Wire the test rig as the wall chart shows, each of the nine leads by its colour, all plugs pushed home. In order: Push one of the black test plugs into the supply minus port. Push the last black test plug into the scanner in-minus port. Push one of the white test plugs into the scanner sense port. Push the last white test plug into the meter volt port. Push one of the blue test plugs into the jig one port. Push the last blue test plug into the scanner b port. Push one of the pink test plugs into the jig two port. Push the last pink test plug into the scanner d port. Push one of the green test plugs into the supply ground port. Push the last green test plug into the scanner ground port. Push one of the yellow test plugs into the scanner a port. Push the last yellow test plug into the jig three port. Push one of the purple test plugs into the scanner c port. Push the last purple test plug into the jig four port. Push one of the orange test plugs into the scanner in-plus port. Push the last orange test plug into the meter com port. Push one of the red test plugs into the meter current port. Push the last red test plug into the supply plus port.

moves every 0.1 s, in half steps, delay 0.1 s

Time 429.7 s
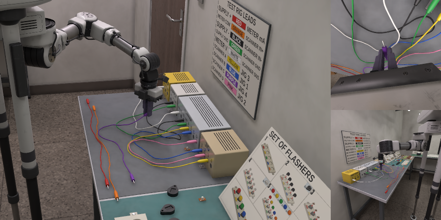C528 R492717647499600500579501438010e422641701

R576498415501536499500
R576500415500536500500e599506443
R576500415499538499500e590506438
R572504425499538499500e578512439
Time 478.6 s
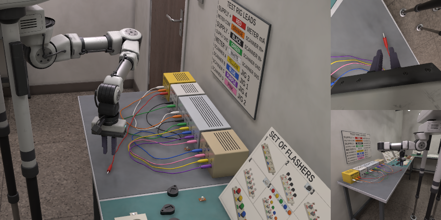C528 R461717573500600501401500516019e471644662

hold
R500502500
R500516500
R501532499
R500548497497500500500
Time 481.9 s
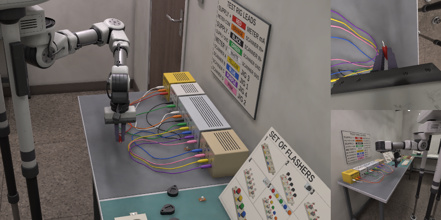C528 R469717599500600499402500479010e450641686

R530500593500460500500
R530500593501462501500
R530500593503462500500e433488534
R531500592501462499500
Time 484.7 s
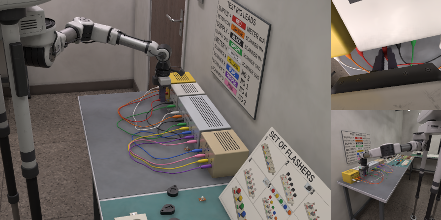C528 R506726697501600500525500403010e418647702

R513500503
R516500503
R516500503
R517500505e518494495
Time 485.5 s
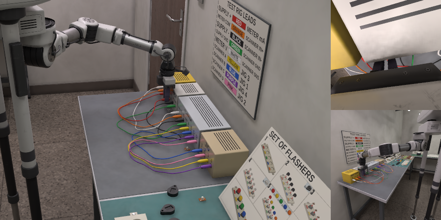C528 R511726699500600500525500403010e424647700

R524500506
hold
R517500505
R509500502
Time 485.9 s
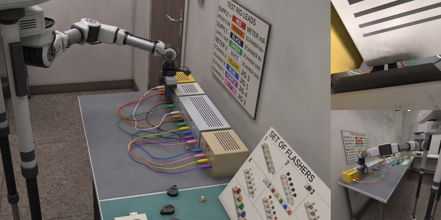C528 R513726699499600500525500403010e426647699

R500500500
R499500499
hold
hold
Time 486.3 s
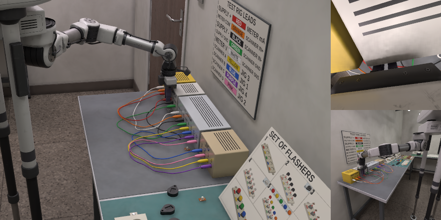C528 R513726699501600500525500403010e424647700

R499500499500500500510
R499500499500500500509
hold
hold
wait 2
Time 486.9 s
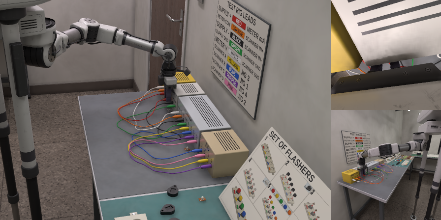C528 R513726699501600501525500403019e424647700

R500490500
R497474500
R490456499
R481444497e479464508
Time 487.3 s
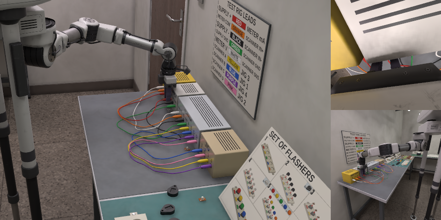C528 R512724699501600500525500403019e423646700

R478448494
R481460494
R486480495
hold
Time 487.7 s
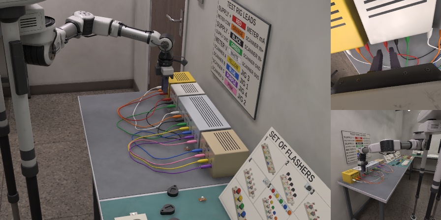C528 R508714698501600501525500403019e419640702

hold
hold
R492486485500500497540
R482472466501500493540
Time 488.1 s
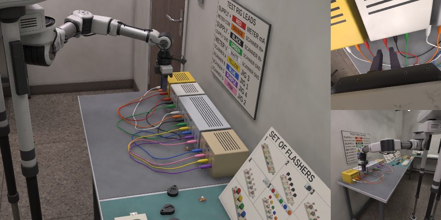C528 R507713698501600500525500403019e418639702

R471454445503500487540
R465444431503500484540
R461440423505500483540
R460438422505500483540
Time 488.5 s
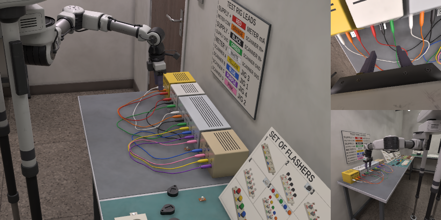C528 R501702685511599503525500403060e409635704

R458438420502500483540e452466500
R457438422502500483528
R460440425503500484500
R465442431503500484500
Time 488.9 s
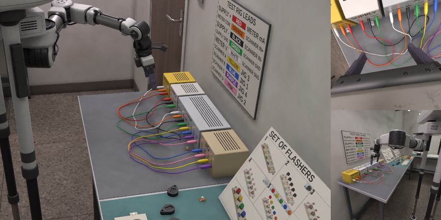C528 R493689669524597506525500403110e398629705

R473458446502500489500
R482474466501500493500e490482496
R492488482
R497496495
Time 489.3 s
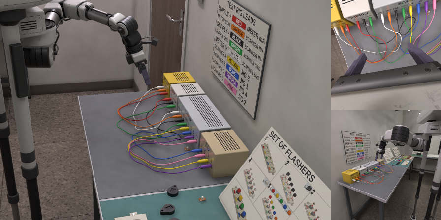C528 R488681659531595508526500403110e394624704

hold
hold
hold
hold
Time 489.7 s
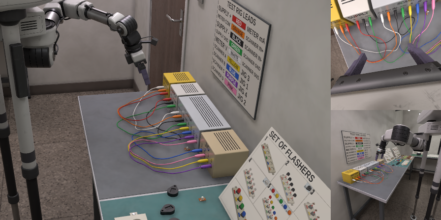C528 R488681659531595508526500403110e394623704

hold
hold
hold
hold
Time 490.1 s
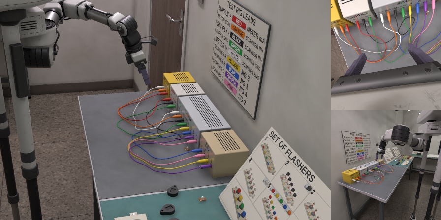C528 R488681659531595508526500403110e394623704

hold
hold
hold
hold
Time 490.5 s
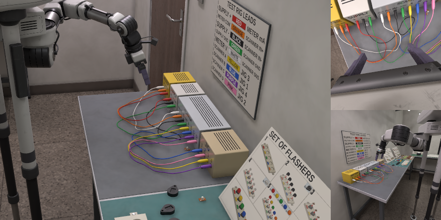C528 R488681659531595508526500403110e394623704

done
